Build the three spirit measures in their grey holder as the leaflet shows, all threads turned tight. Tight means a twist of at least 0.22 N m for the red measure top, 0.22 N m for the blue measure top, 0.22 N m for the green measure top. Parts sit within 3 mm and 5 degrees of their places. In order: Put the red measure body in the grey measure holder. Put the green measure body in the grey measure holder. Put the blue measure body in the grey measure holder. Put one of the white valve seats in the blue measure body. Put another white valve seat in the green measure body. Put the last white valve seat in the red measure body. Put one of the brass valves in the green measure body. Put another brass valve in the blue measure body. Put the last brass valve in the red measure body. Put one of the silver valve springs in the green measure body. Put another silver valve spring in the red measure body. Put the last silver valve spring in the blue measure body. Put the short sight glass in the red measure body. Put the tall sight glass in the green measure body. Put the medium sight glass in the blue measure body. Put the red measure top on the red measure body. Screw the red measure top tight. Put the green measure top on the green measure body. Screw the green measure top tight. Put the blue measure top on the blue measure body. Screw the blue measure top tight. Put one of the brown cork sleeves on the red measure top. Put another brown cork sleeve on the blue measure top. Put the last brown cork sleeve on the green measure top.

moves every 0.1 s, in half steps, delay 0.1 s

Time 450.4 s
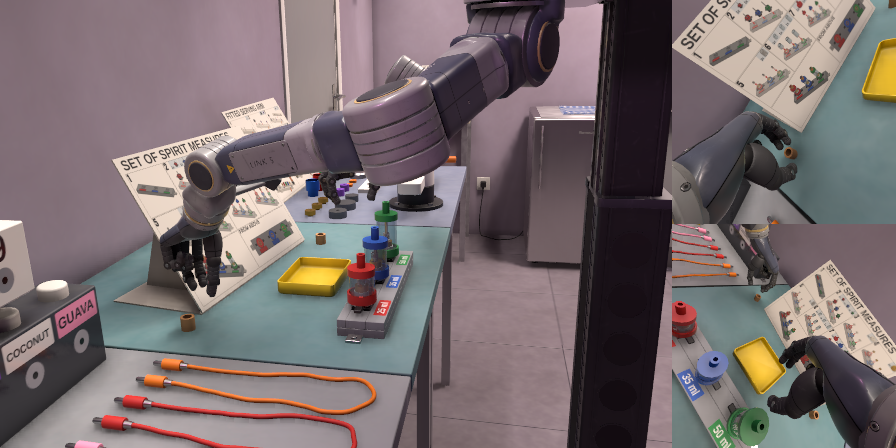C516 R505568542500600500403500476052t515513624i524580625m507581625r490540566l478539560e545533624 L441591483501600500566499424026t515473624i523432625m506431625r490460565l479461558e513521412

R489496601498486500500e618472582 L468528508500486502500e477514525
R497498602498490500500 L484526503500492502500e487514517
R505498604500492500500 L496516502t500501500
R511498604500494500500 L500508500
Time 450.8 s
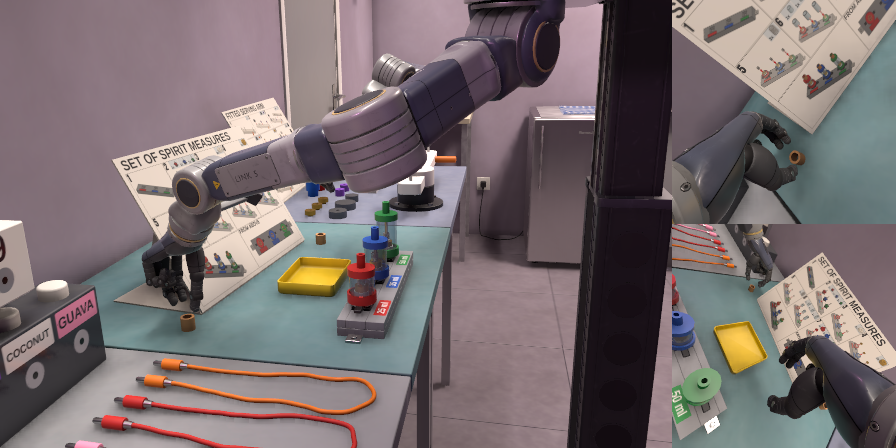C516 R504568562500600499405500468052t515513624i524580625m507581625r490540566l478539560e565528637 L436596484501600500571499429033t515477624i523429626m506429626r490460566l479461559e510523416

R519494601
R525486599500498500500e611464512
R529480597e602462503 L502500500
R529478593e592470495
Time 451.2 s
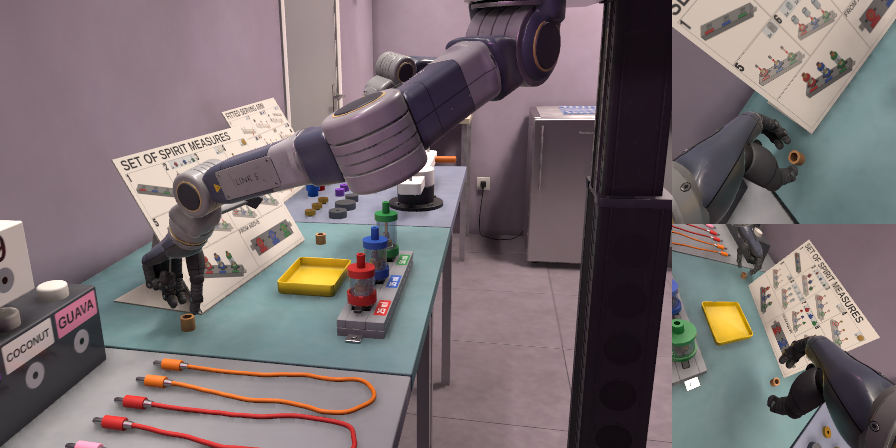C516 R508565584500600499406500466052t515513624i524580625m507581625r490540566l478539560e592522642 L436597484500600500571500429033t515477624i523429626m506429626r490460566l479461559e510524416

R528482581500498500500e573482488
R525488567e555490487
R518498547
R512508529
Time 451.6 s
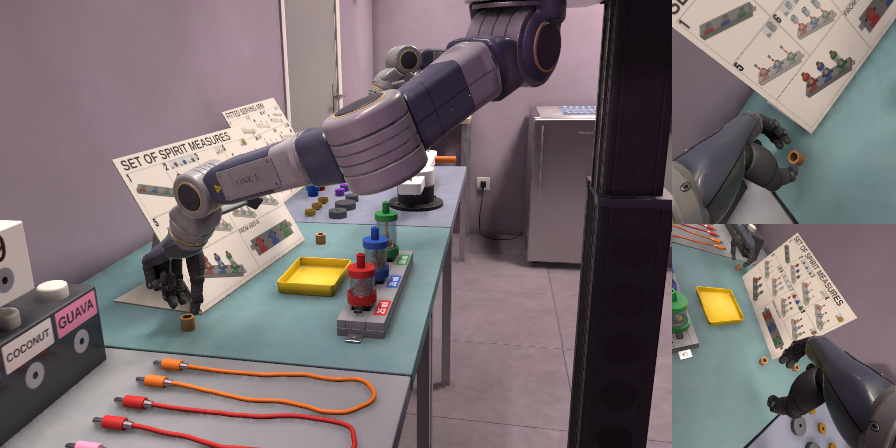C516 R514562602500600499406499465052t515513624i524580625m507581625r490540566l478539560e611517639 L436597485500600500571500429033t515477624i523429626m506429626r490460566l479461559e510524416

R507508512
hold
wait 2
R502498500
hold
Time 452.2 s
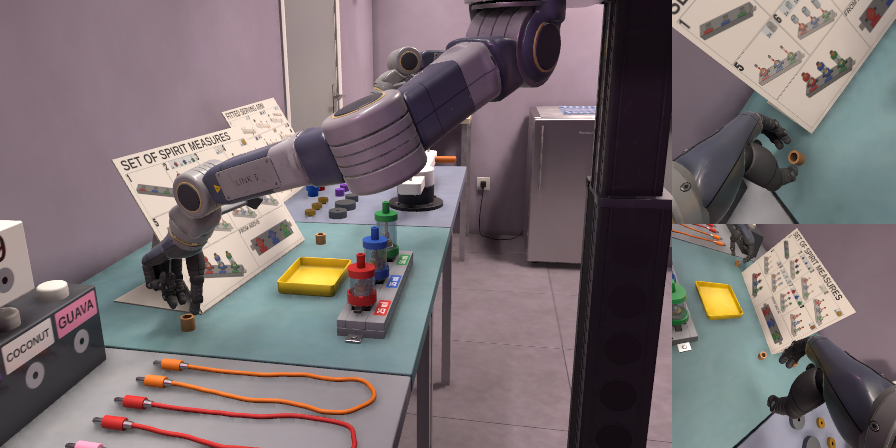C516 R515563603500600499406500465052t515513624i524580625m507581625r490540566l478539560e612518638 L436597484500600500571500429033t515477624i523429626m506429626r490460566l479461559e510524416

L504506498500498500500
L504512498
L504518498
L502522500
L502522500
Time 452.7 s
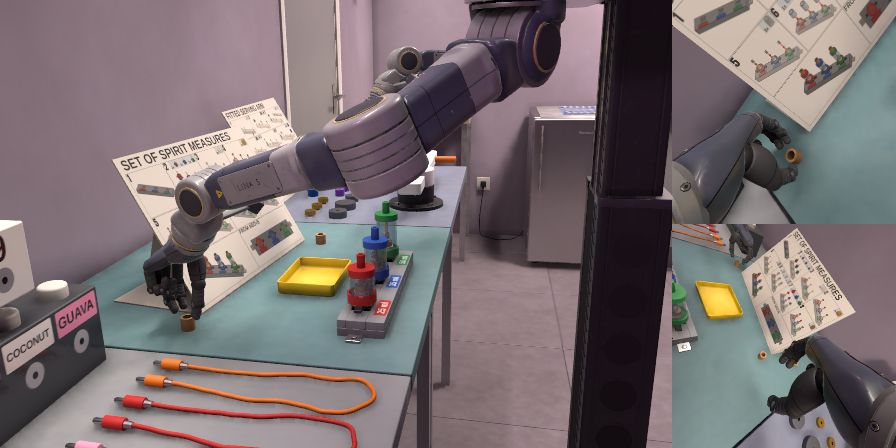C516 R515563604500600499406500465052t515513624i524580625m507581625r490540566l478539560e612518638 L437601484500600500571500430033t515477624i523429626m506429626r490460566l479461559e511527417

L502518500
L502512498
L502508500
hold
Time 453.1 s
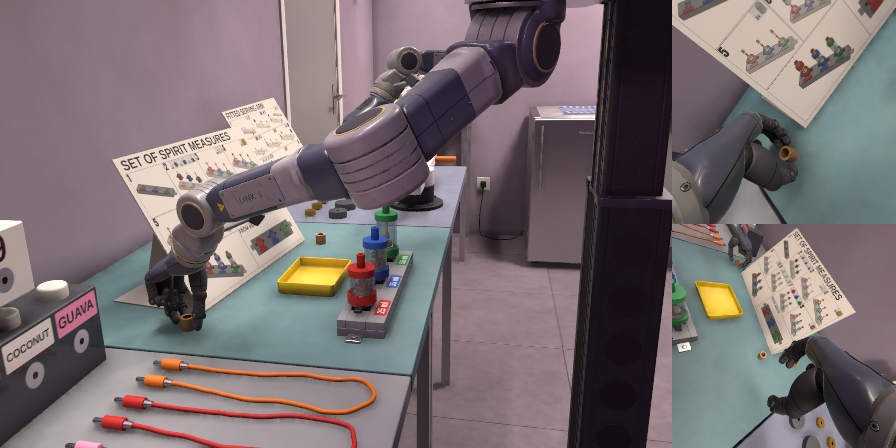C516 R514563604500600499406500465052t515513624i524580625m507581625r490540566l478539560e612518638 L437604484500600500571500430033t515477624i523429626m506429626r490460566l479461559e511529418

L502500500
Lt500496500i500505500m500505500
Lt500495500i500506500
Li500506500m500506500
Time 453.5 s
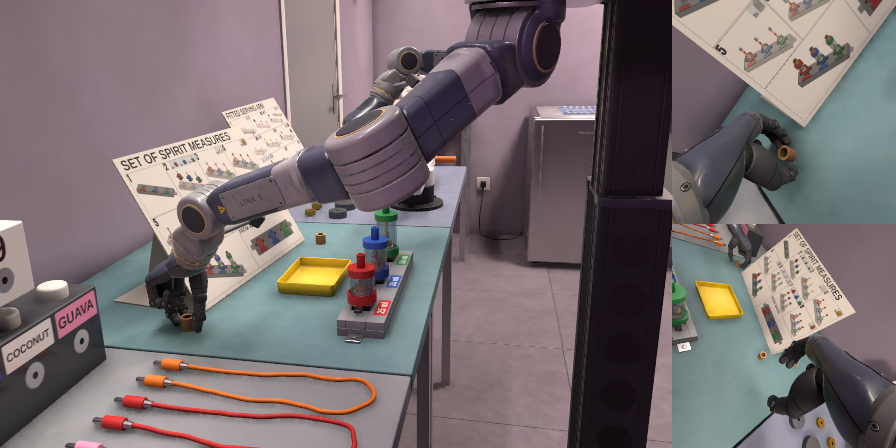C516 R514563604500600499406500465052t515513624i524580625m507581625r490540566l478539560e612518638 L437605484500600500571500430027t515475624i524432626m506432626r490460566l479461559e511529418

Lt500496500i500506500m500506500
Lt500496500i500506500m500506500
Li500506500m500506500
Lt500496500i500506499m500506499
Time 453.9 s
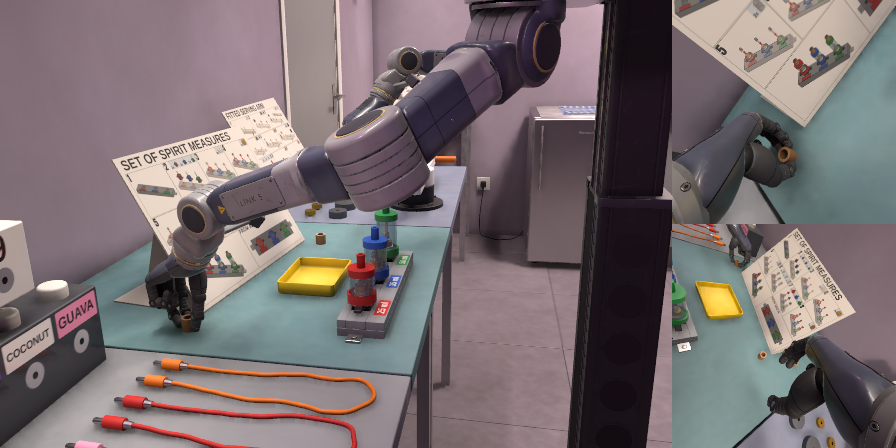C516 R514563604500600499406500465052t515513624i524580625m507581625r490540566l478539560e612518638 L437605484500600500571500430018t515471624i524438626m506438626r490460566l479461559e511529418

Lt500497499i500503499m500502499
Lt501491497i499504498m500503498r500500498l500500499
Lt502484495i499506498m500505497r500500497l500500497
Lt502483495i499507497m500506497l501500497
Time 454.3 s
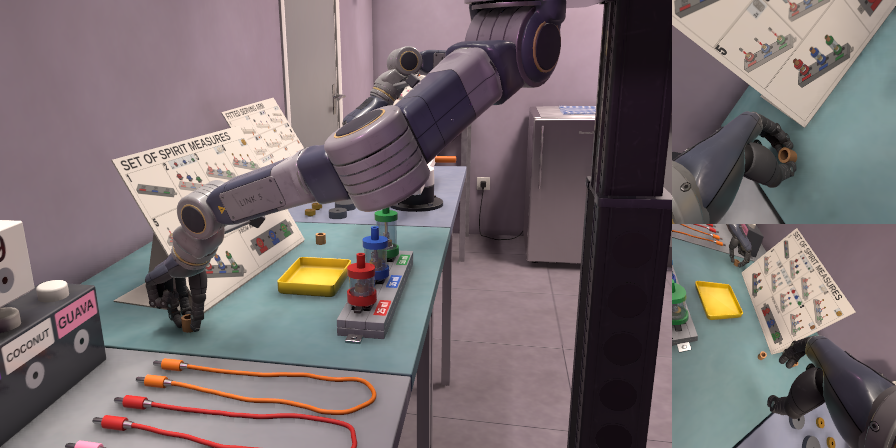C516 R514563604500600499406500465052t515513624i524580625m507581625r490540566l478539560e612518638 L437605484500600500571500430015t515470624i524440625m506440625r490460564l479461558e511529418

L502492500i499509497m500507497r500500497
L502486500t501485496i498509497r500500497l501499498
L502478498l500500498
L502472500r500500497l500500498e498482494
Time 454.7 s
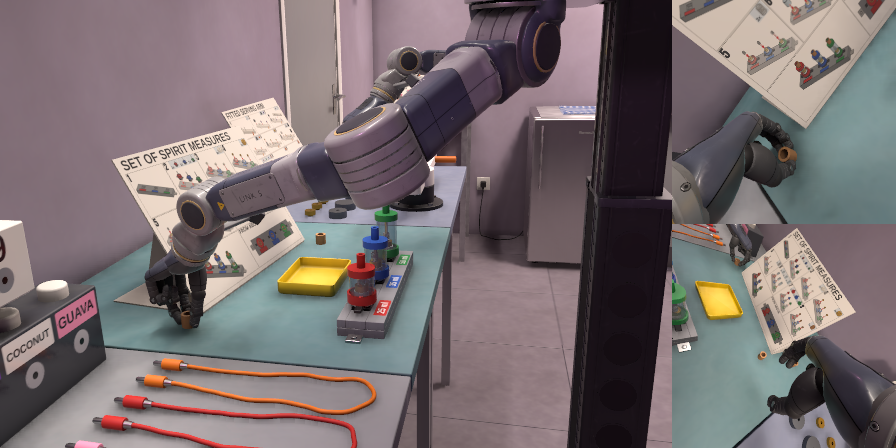C516 R514563604500600499406500465052t515513624i524580625m507581625r490540566l478539560e612518638 L437603484500600500571500430014t515469624i524440625m506440625r490460561l479460556e511528417

L502472500r500500497l500500498e498480494
L502478500e498486496
L502486498r500499498l500499498e500494498
Le500498500
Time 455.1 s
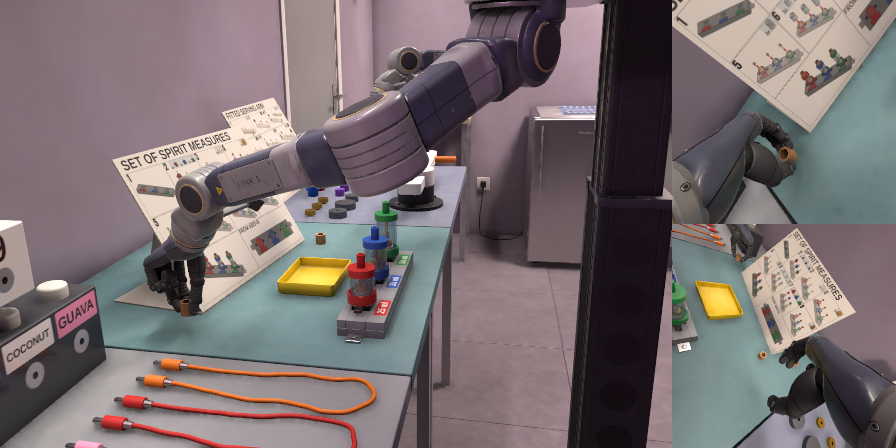C516 R515563604500600499406500465052t515513624i524580625m507581625r490540566l478539560e612518638 L437598484500600499571500430014t515469624i524440625m506440625r490460559l479460553e511525416

hold
L502500500r499499499l500499499
L504498500
L518488501500508500500
L534478500500518500500r500499499l500500499
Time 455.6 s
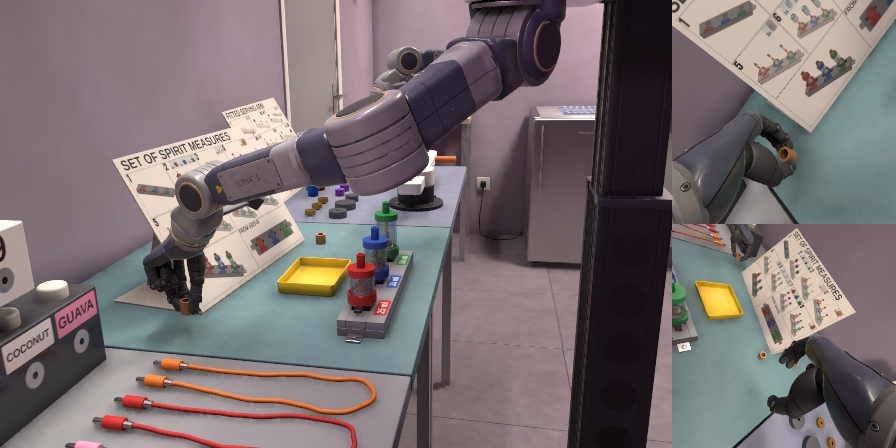C516 R514563604500600499406500465052t515513624i524580625m507581625r490540566l478539560e612518638 L437598484500600500571500430014t515469624i524440625m506440625r490459557l478459552e511524416

L552474499498526498500
L568472499496530496500e523484475
L576468500496534496500e523480475
L582466502496536494500e521476477
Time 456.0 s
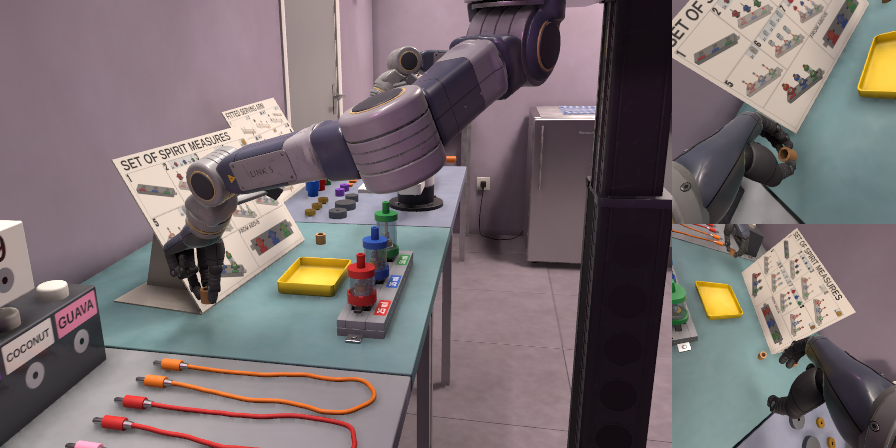C516 R515563603500600499406500465052t515513624i524580625m507581625r490540566l478539560e612518638 L448592484501600498558498418014t515469624i524440625m506440625r490458556l478459551e515522411

L588462504496536492500
R502500500 L592460503493534490500
L594460503493532490500
L596462503493532490500e515470485
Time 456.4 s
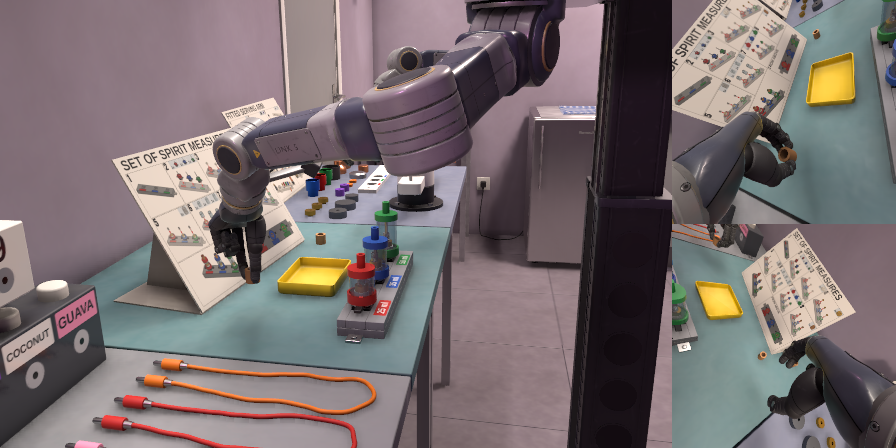C516 R515563604500600499406500465052t515513624i524580625m507581625r490540566l478539560e612518638 L469583485505600492530491405014t515469624i524440625m506440625r490458556l478459551e522516404

L594464505493534490500e509470490
L592466505495536488500e506476494
L586468506495534488500e502480496
L578472506495534488500e496480498
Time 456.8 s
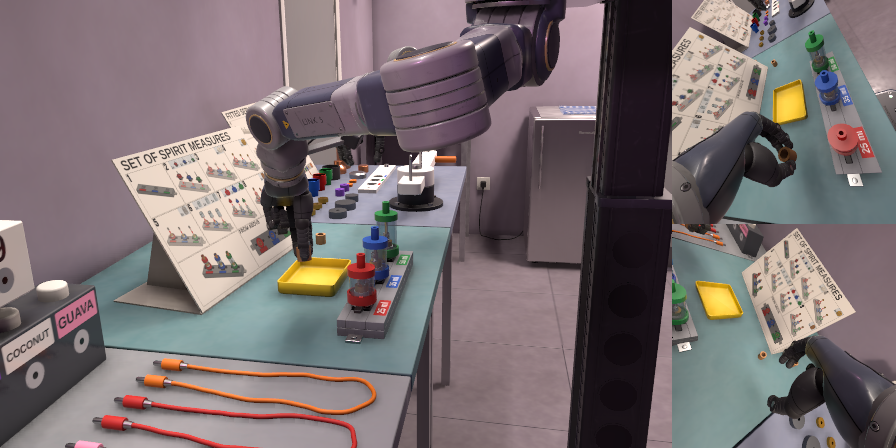C516 R515564604500600499406500465052t515513624i524580625m507581625r490540566l478539560e612518638 L490575485509599486504486401014t515469624i524440625m506440625r490458556l478459551e525510402

L572478504497534488500
L564486505499530490500
L548496504500522492500
L532506502500516494500
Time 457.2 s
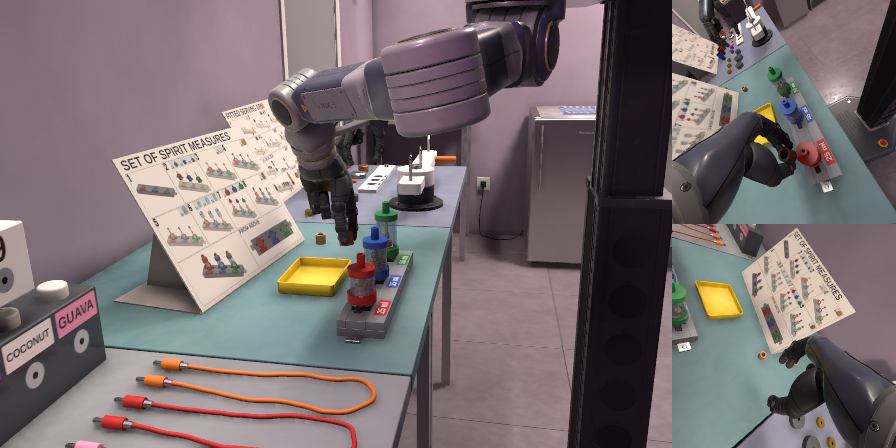C516 R515563604500600499406500465052t515513624i524580625m507581625r490540566l478539560e612518638 L503571486512598482482485403014t515469624i524440625m506440625r490458556l478459551e524509402

L516512499
L506512498
L502508500
L502504500
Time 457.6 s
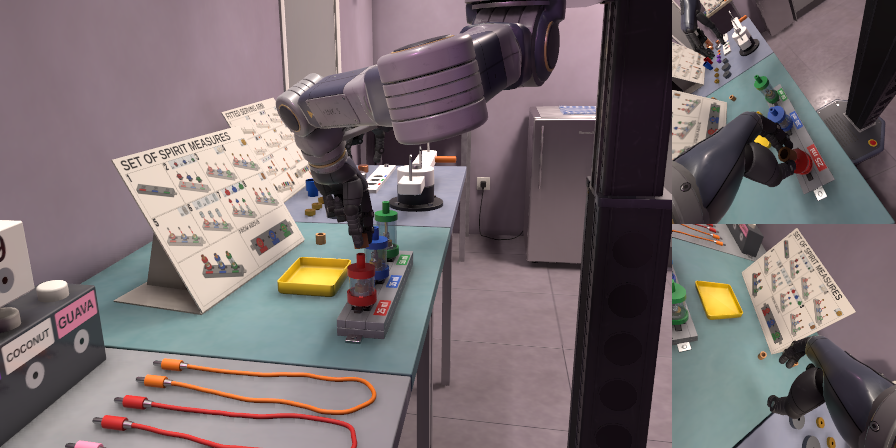C516 R515563604500600499406500465052t515513624i524580625m507581625r490540566l478539560e612518638 L508573486513597481474485405014t515469624i524440625m506440625r490458556l478459551e523510403

hold
hold
hold
L500502498
L498502496
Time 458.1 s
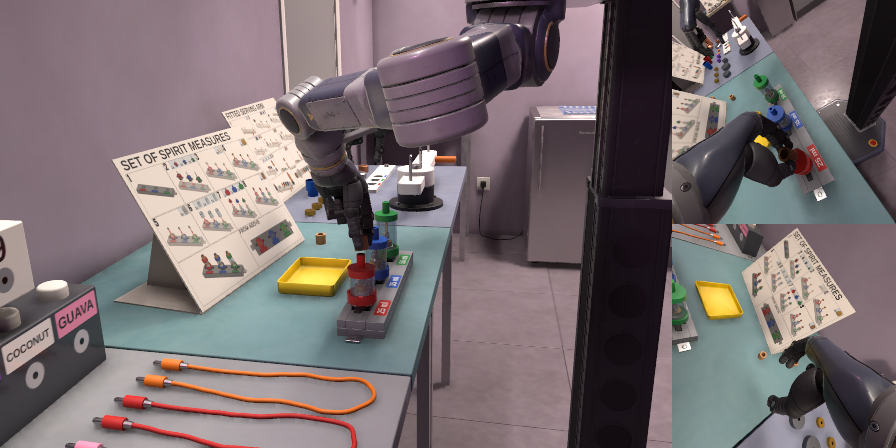C516 R515563604500600499406500465052t515513624i524580625m507581625r490540566l478539560e612518638 L508574487513597481474485404014t515469624i524440625m506440625r490458556l478459551e523511403

L498502496
L500504498
L500504500
L500504500e494492502
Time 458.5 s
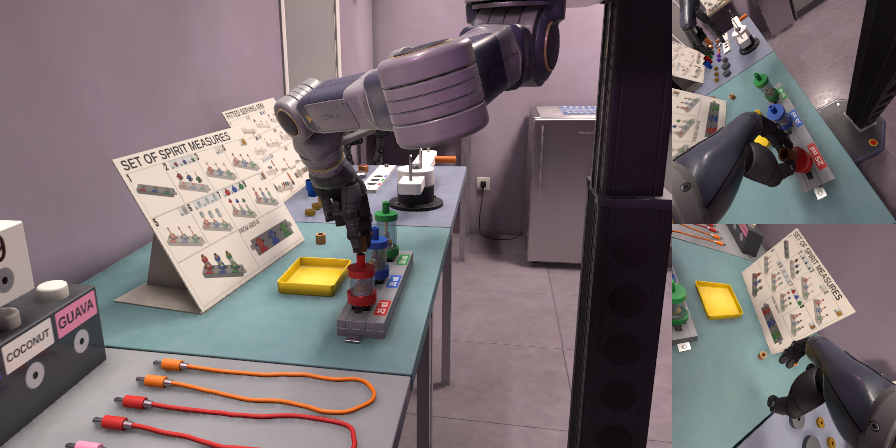C516 R515563604500600499406500465052t515513624i524580625m507581625r490540566l478539560e612518638 L507575486513597481474485404014t515469624i524440625m506440625r490458556l478459551e524511403

Le496494502
L504500498
L504500498
L504500496
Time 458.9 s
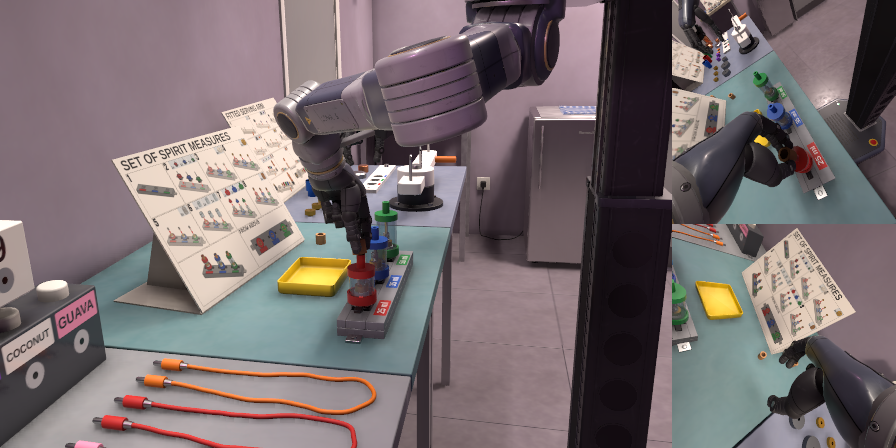C516 R515564604500600499406500465052t515513624i524580625m507581625r490540566l478539560e612518638 L507576486513597481474485404014t515469624i524440625m506440625r490458556l478459551e523511403

L504500496
L504500498504502502500
L504502498506502504500
L504502496508500508500
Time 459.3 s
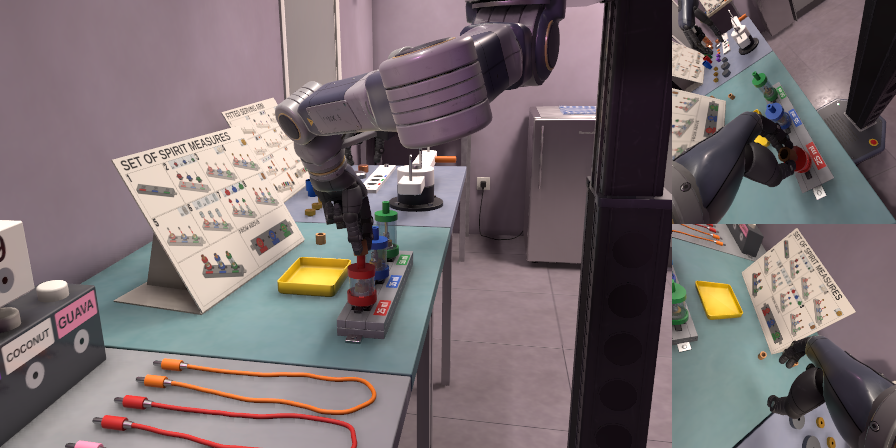C516 R515564604500600499406500465052t515513624i524580625m507581625r490540566l478539560e612518638 L507576486512598482474486404014t515469624i524440625m506440625r490458556l478459551e525511402

L504504496512500509500
L504504496514500507500
L504506496514500507500
L504508496512500507500
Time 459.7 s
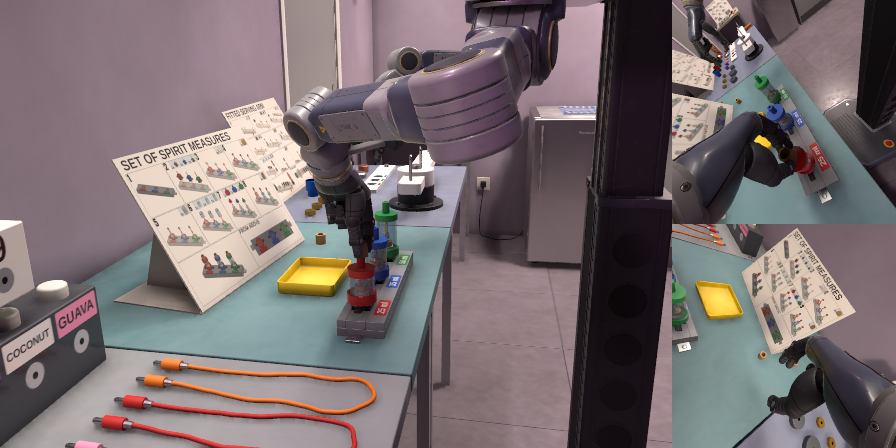C516 R515563604500600499406500465052t515513624i524580625m507581625r490540566l478539560e612518638 L507577485506599492475494403014t515469624i524440625m506440625r490458556l478459551e534516399

L504508496510500507500
L502508498508500506500
L502510500
L502510500
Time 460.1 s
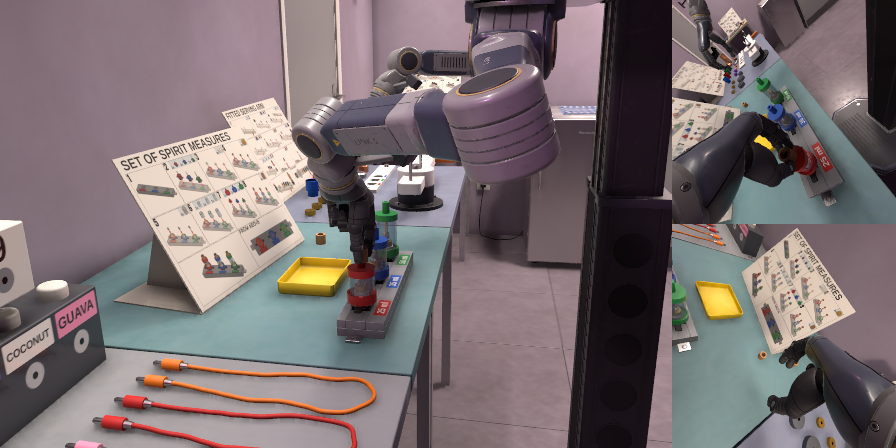C516 R515563604500600499406500465052t515513624i524580625m507581625r490540566l478539560e612518638 L507579485502600500475500403014t515469624i524440625m506440625r490458556l478459551e539519398

L502508500
L502506498
L502504498t500492498i499504499m500503499
Lt500501500i500501500m500501500
